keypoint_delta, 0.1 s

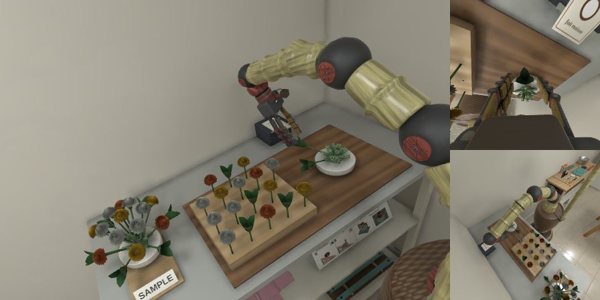R 131 636 889, 45 87 -21, 53 -7 85, 58. Base. Camera 761, -12 59 80, 98 20 0

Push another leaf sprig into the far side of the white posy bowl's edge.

R486472496498501502500499500 B500500500
